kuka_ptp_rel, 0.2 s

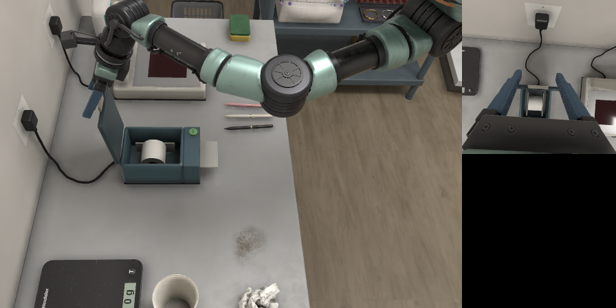R joints 15 81 81 65 116 73 -35, 499 -472 257, 31 -31 -90, -72 -70 0, 66. Torso joints 780. Camera 792 158 1008, -44 -35 -83, -68 73 5

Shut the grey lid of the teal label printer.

PTP_REL {A1 0.81, A2 -1.12, A3 0.69, A4 -1.83, A5 0.98, A6 -1.90, A7 -0.28}
